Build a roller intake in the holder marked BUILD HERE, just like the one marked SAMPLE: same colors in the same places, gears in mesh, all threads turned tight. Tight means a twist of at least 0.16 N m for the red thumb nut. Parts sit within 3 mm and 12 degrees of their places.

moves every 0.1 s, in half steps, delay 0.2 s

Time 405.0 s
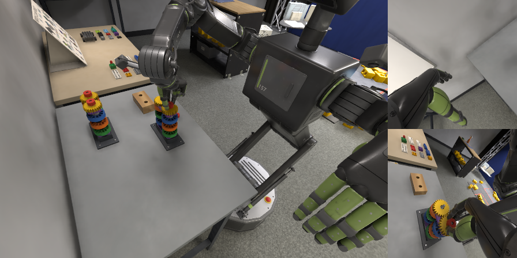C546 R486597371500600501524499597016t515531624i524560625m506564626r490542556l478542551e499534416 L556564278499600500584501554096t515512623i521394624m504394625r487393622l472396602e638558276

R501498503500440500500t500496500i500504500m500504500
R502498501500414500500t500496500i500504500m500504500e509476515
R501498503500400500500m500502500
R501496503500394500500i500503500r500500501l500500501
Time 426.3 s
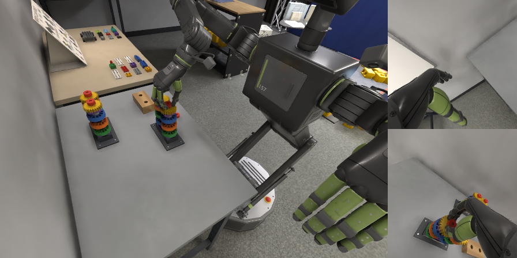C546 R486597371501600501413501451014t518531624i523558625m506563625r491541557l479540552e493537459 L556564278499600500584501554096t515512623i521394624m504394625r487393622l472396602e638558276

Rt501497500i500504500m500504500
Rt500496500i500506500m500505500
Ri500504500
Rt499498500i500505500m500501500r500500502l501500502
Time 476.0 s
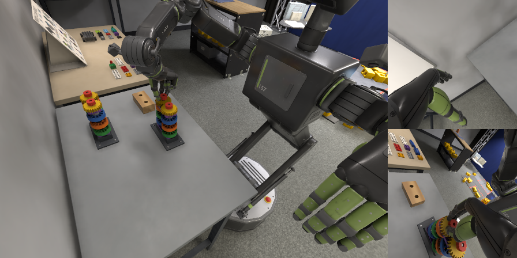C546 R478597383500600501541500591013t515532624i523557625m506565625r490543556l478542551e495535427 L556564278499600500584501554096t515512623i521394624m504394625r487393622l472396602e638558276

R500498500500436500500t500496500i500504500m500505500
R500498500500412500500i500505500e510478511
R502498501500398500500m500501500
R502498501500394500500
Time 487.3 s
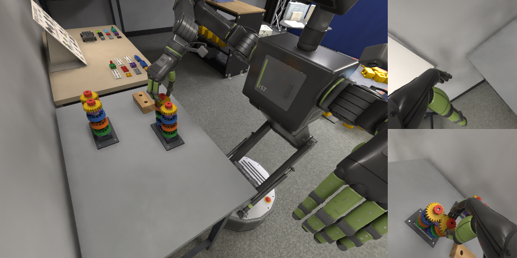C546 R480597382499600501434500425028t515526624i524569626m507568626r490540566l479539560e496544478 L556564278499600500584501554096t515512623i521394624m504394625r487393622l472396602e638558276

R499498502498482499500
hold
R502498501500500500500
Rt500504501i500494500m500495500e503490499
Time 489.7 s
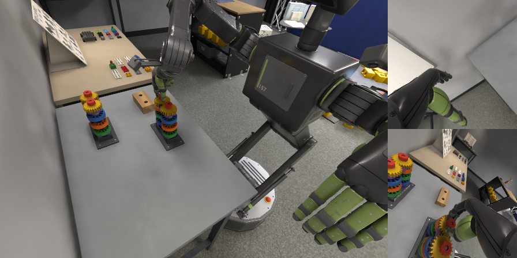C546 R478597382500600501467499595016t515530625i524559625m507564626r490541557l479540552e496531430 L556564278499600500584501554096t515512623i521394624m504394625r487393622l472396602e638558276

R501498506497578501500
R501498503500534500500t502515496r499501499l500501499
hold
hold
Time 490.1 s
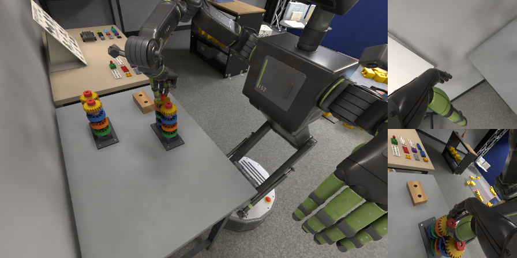C546 R478597383499600501538500592016t515530625i524559625m507564626r490542557l478541552e495535426 L555564278499600500584501554096t515512623i521394624m504394625r487393622l472396602e638558276

Rt502514496r500501500
R501498503497496501500t501507498i499497499m499496498
R501498503500486500500t500499500i500501500m500501500r500499500
R501498503500458500500t500498500i500502500m500503500r500499500
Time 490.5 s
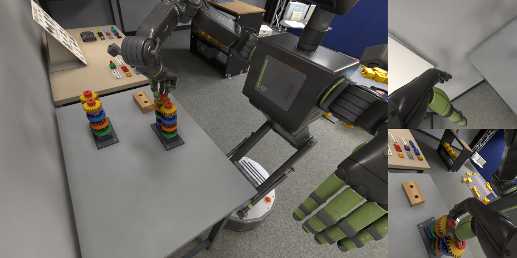C546 R478597382500600501541499591016t515530625i524559625m507564626r490542556l478542551e495535426 L556564278499600500584501554096t515512623i521394624m504394625r487393622l472396602e638558276

R502500501500428500500t500496500i500504500m501505500
R502498501500408500500t499494500i500509500m500506500r500499502l500499501e509478515
R502498501500398500500t499496500i500507500m500503500r500499503l501498505
R502498501500394500500m499500500r500499508l500498503
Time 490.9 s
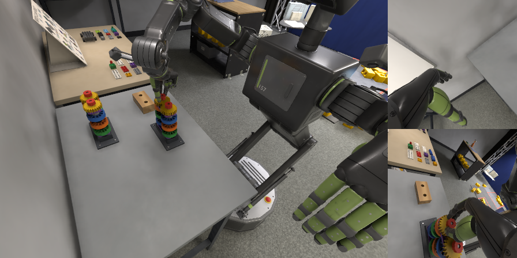C546 R478597382500600501511499599021t516528625i524562626m507567626r490542556l478542551e495534427 L556564278499600500584501554096t515512623i521394624m504394625r487393622l472396602e638558276

R502498501500392500500t500501500m499498499l501498505
R503498502500392500500l500500503e500488566
R503498502502394501500r500500502l500500503
R503498502502394501500r500500502l500500502
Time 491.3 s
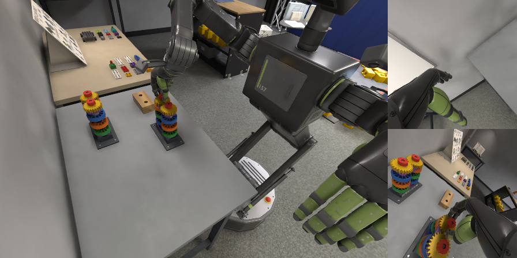C546 R478597382500600500436500577030t515524625i524569626m506569626r490540563l478540555e496530436 L556564278499600500584501554096t515512623i521394624m504394625r487393622l472396602e638558276

R503498502500392500500
R504498505500392500500l501500501e500536608
R504498505500394500500l501500501
R502498504501398498500
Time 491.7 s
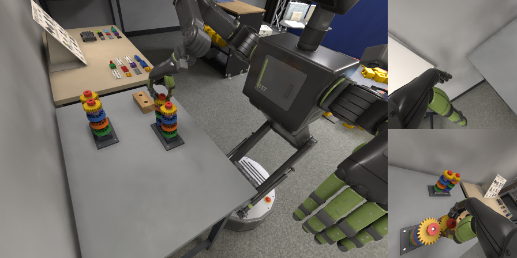C546 R479597382499600501400499506028t515525625i524569626m506568625r490540566l478539558e495532455 L556564278499600500584501554096t515512623i521394624m504394625r487393622l472396602e638558276

R501498506501402498500e508554582
R500498504498408499500
R500498504498414499500
R500498504498428499500
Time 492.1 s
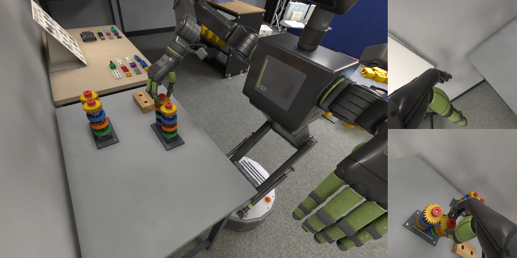C546 R479597382499600502425501433028t515525625i524569626m506568625r490541566l479539559e496542475 L556564278499600500584501554096t515512623i521394624m504394625r487393622l472396602e638558276

R499498502498460499500
hold
hold
hold
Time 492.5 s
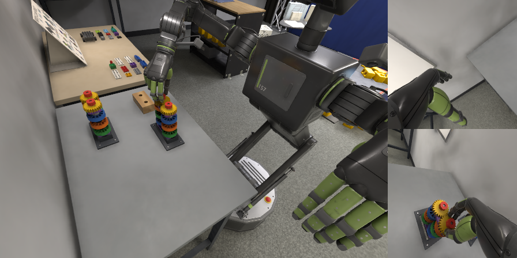C546 R479597383499600500467500406028t515525625i524569626m506568625r490541566l479539559e496550482 L555564278499600500584501554096t515512623i521394624m504394625r487393622l472396602e638558276

R501498503501502498500t500507500i499494500m500495500
R501500503501506498500
R502498501500510500500i500494500
R502498501499516502500t500501500i500494500m501500500e504486498
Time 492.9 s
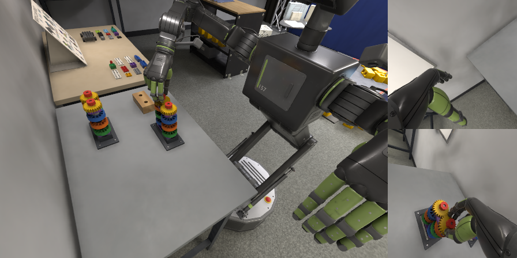C546 R479597383500600500467500406026t515526625i524568626m506568625r490541566l479539559e496550481 L556564278499600500584501554096t515512623i521394624m504394625r487393622l472396602e638558276

R502500501500540500500i500494500
R502500501500568500500t500501499i500496500
R500500500500584500500t501509498i499498499m499496499e490474459
R498498499500594500500t502514496i499498498m499493498r500500497l500500498
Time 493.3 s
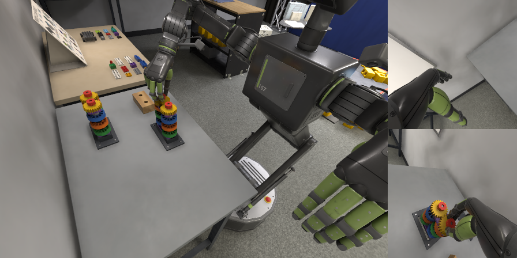C546 R479597382500600500451500413019t515529625i524561626m507566626r490541566l479539559e497547481 L555564278499600500584501554096t515512623i521394624m504394625r487393622l472396602e638558276

R498498499500600500500t502516496i499497498m499491497
R497498501499604502500t501513496i499496498r500500497l501500497
R497498501499608502500r500500497e497454395
R499498502500608500500t501509497i499497499m500492497l501501498e508452392
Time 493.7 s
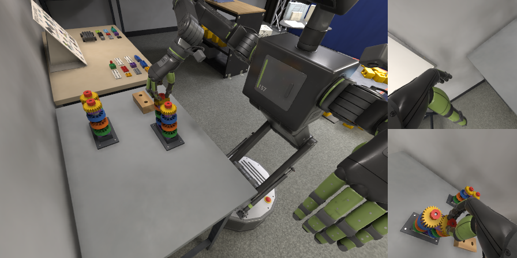C546 R479597382500600501407500464014t515533624i524559625m506566626r490541564l479540557e494539468 L556564278499600500584501554096t515512623i521394624m504394625r487393622l472396602e638558276

R498498503500608500500t504509498i500498500r500500497l500500498
R499498506499606502500t506511497m499490496r500500497l500500498
R499498506499586502500t502505499m499493498l500500498e505496435
R501498506500556500500t499501499i500501500m500497499r500501497l500501498
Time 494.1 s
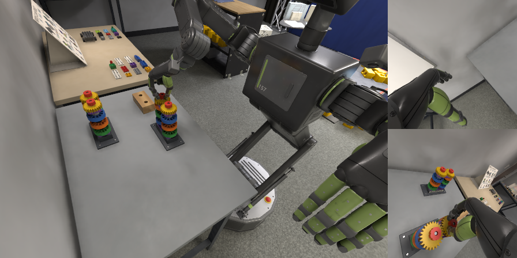C546 R478597382500600501410499543011t514535624i523557624m507565625r490540561l479540555e495531445 L556564278499600500584501554096t515512623i521394624m504394625r487393622l472396602e638558276

R504498505498540499500t498499500r500501498e508494472
R506498506498536499500t499502500i499500500m500497499l500501499
R506498506500534500500t500503499i500499499r500501499l500501499
R502500504501534498500t500505498i500498499m499494497
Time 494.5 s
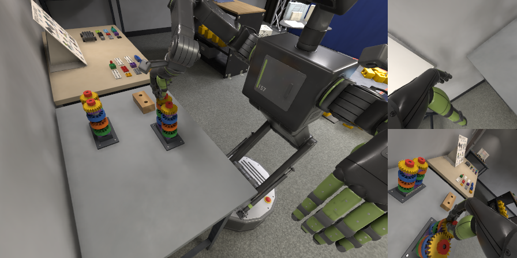C546 R477597382499600500441499581006t516539622i523557624m507563625r490541558l479541552e496530435 L555564278499600500584501554096t515512623i521394624m504394625r487393622l472396602e638558276

R501500503499556497500t499507497i500498499
R502500504497586498500r499501499e498514468
R504500505497602501500m499494498
R504500505498604499500i500499500
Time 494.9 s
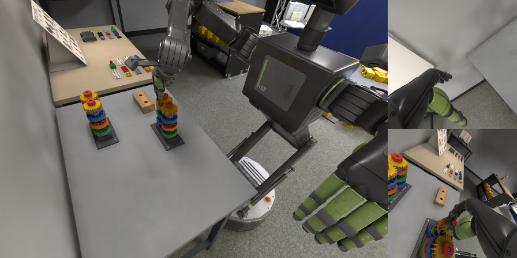C546 R478597382499600501471498596004t518541622i523555623m507564625r490542557l478542551e496531430 L556564278499600500584501554096t515512623i521394624m504394625r487393622l472396602e638558276

R506500501498574499500r500501499
R507500500498530499500
hold
Ri500498500m499496499
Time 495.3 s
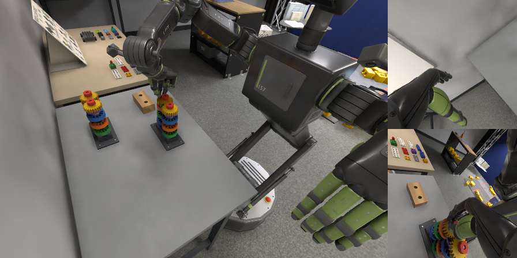C546 R477597383499600502539499592000t517544621i523555624m507562624r490543556l478542551e495535426 L555564278499600500584501554096t515512623i521394624m504394625r487393622l472396602e638558276

hold
hold
R501498503500500500500t498503499
Ri499498499
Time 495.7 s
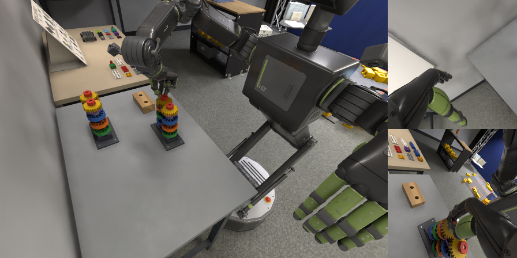C546 R478597383499600502541499591000t518543621i523555624m506561624r490543556l478542551e495535426 L556564278499600500584501554096t515512623i521394624m504394625r487393622l472396602e639558276

hold
Rm500496498
hold
hold
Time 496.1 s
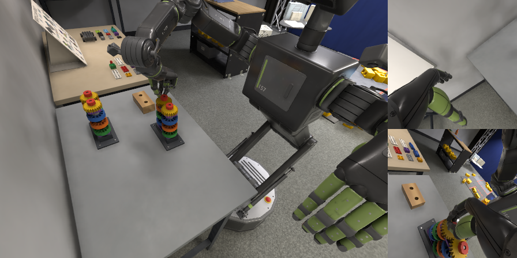C546 R477597383499600503542498591000t518543621i523554624m506560624r490543556l478542551e495535426 L555564278499600500584501554096t515512623i521394624m504394625r487393622l472396602e638558276

Rt498499500i500502500m500499499r500499502l500500501
Rt498489502i501510501m500505500r500496504l501499504
Rt497482503i501515502m500509501r500498508l500499505
Rt497481503i501513502m500510502r500499505l500499504
Rt497483502i500508501m500506501r500500503
Rt498491501i500503500r500500502l500500502
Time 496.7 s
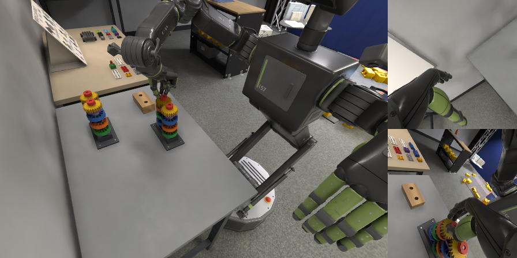C546 R478597383499600503542498591019t517532623i524566625m506567624r490540562l478541555e495535426 L556564278499600500584501554096t515512623i521394624m504394625r487393622l472396602e638558276

Rt500498500r500500502
Rt500502500r500500502
Rr500500502
Rt500502500l501499501
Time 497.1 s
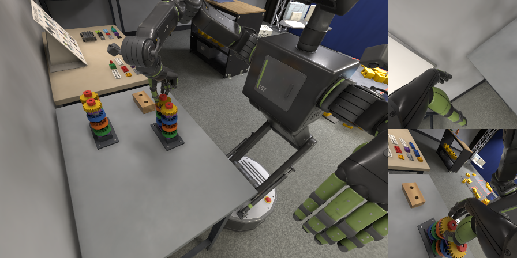C546 R478597383499600502541498591035t515520625i524571626m506570625r490540564l478540558e495535426 L556564278499600500584501554096t515512623i521394624m504394625r487393622l472396602e638558276

R502498501498500499500
R503500499497500498500
R503500499496500500500l500499501
R503500499496500500500
R503498499
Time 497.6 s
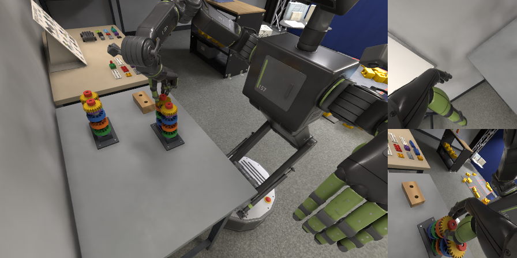C546 R478597383500600501541499591033t515523625i524571626m506570625r490540566l479540559e495535426 L556564278499600500584501554096t515512623i521394624m504394625r487393622l472396602e638558276

hold
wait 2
R501498503500496500500t500497500i500503500m500503500
R501498503500486500500
R501498503500458500500
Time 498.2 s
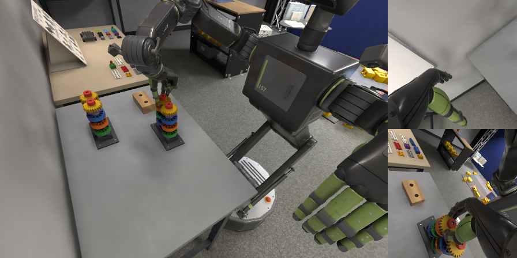C546 R478597382500600499541501591033t515523625i524571626m506570625r490540566l478539560e495535427 L556564278499600500584501554096t515512623i521394624m504394625r487393622l472396602e638558276

R502498501499430502500
R502498501499410502500
R502498501500398500500e508478526
R503498499499394502500
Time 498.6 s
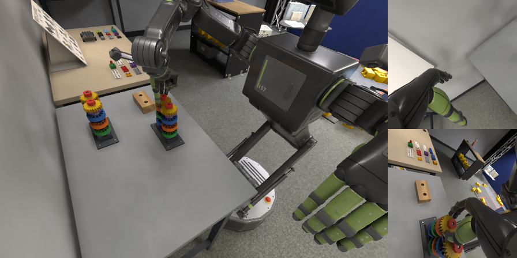C546 R478597382500600499512501599038t515520625i524574626m506573625r490540566l478539560e495534427 L556564278499600500584501554096t515512623i521394624m504394625r487393622l472396602e638558276

R503498499501394503500
R503498502501394503500
R503498502500394500500e500496577
R503498502500394500500
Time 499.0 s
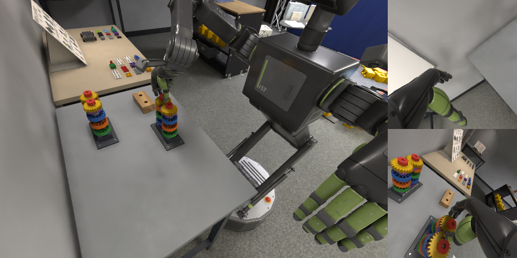C546 R479597381500600499437501578038t515520625i524574626m506573625r490540566l478539560e496530436 L556564278499600500584501554096t515512623i521394624m504394625r487393622l472396602e638558276

R505498503499394502500
R505498503499394502500
R504498505499394502500e502546604
R502498504500398500500
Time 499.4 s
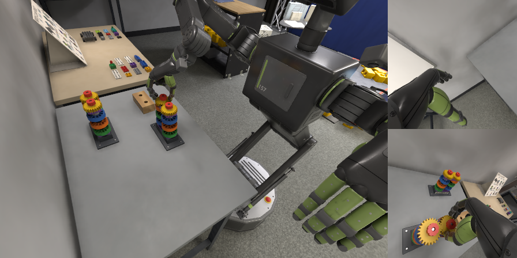C546 R479597381500600499400501508038t515520625i524574626m506573625r490540566l478539560e495532455 L556564278499600500584501554096t515512623i521394624m504394625r487393622l472396602e638558276

R501498506500402500500
R501498506499410502500
R501500506498416499500e508538545
R500498504498428499500
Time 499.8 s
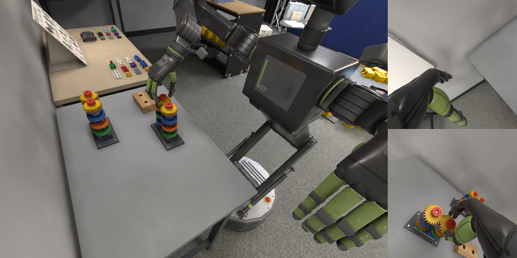C546 R480597382500600500424500435038t515520625i524574626m506573625r490540566l478539560e495543475 L556564278499600500584501554096t515512623i521394624m504394625r487393622l472396602e638558276

R499498502498460499500
R499498502498488499500
hold
hold
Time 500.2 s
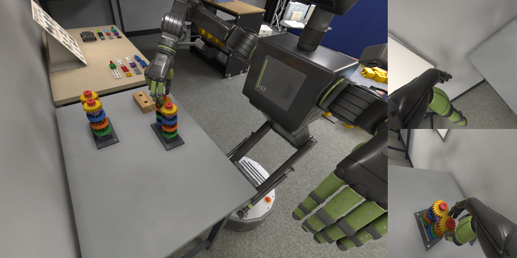C546 R480597382500600499464499407038t515520625i524574626m506573625r490540566l478539560e496550481 L555564278499600500584501554096t515512623i521394624m504394625r487393622l472396602e638558276

R502500501500502500500t500507500i500494500m500495500
hold
R502498501500504500500i500494500m500495500
R502498501500506500500t500505500i500494500m500495500
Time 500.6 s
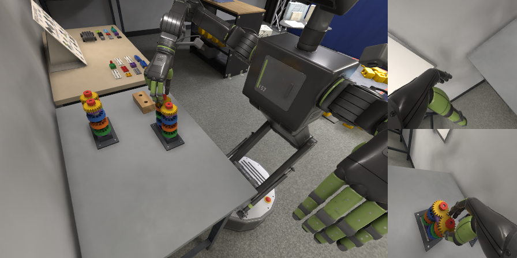C546 R480597382500600499464499407037t515521625i524573626m506573625r490540566l478539560e496550482 L556564278499600500584501554096t515512623i521394624m504394625r487393622l472396602e638558276

R502498501500508500500t500505500i500494500m500495500
R502498501500514500500t500505500i500494500m500495500
R502498501501542498500t500500499i500494500m500495500
R502500501501570498500t500503499i500498499m500499500
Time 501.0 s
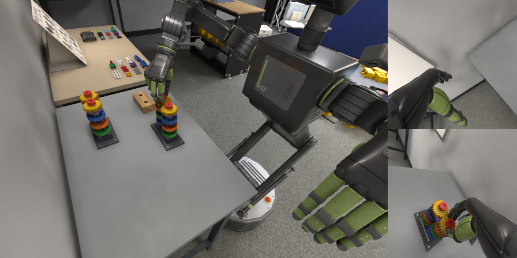C546 R480597382500600499461499408022t515528625i524564626m506566625r490540566l478539560e496549481 L555564278499600500584501554096t515512623i521394624m504394625r487393622l472396602e638558276

R500500500500588500500t501508498i499497499m500498499r500500499l501500499
R498498499500596500500t502514497i499497499m500497498r500500497l501500497e485464432
R497496498500600500500t502515496i499496499m499493497
R498498499501604498500m499491496r500500497
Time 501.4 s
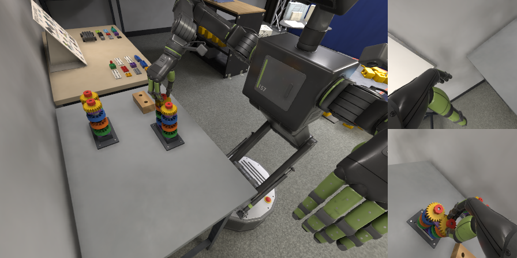C546 R480597382501600499424500436018t514529624i524560625m507564626r490540566l479539559e496544476 L556564278499600500584501554096t515512623i521394624m504394625r487393622l472396602e638558276

R497498501501606498500t506512497i500496499m499488496r500500497l501501497e499452394
R498498503501606498500t503505499m499490497e510452396
R500498504500608500500i500501500m499491497r500500497
R499498506500608500500t500504499i500501500r500500497l500500498e508486411
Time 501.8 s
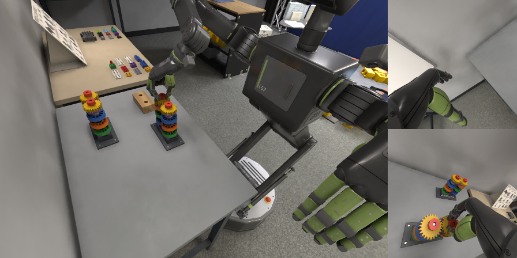C546 R479597381501600499400501507013t514534624i523557624m507567626r490540562l479539556e494535456 L555564278499600500584501554096t515512623i521394624m504394625r487393622l472396602e638558276

R499498506501606498500t499506498i500500499m500495498l500500498e510490422
R501498506499604497500t499505498i500498499r500501497l500500498
R506498506501582498500t500506498m500495498l500501498
R509500505501554498500t500503499
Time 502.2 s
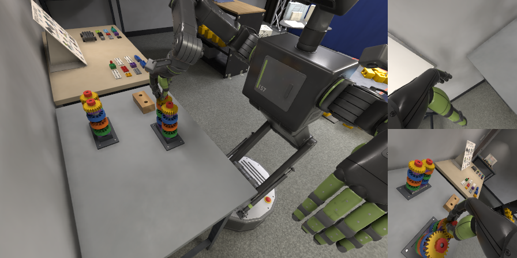C546 R478597382500600499437501577006t516539623i523557624m506563625r490540559l479540553e496530436 L555564278499600500584500554096t515512623i521394624m504394625r487393622l472396602e638558276

R507500504498538499500t500503499i499499500m499493497r499501499
R505500503498534499500l500501499
R506500501499534497500i500499500r500501499
R506500501498536496500i500499500r500502499e500504488
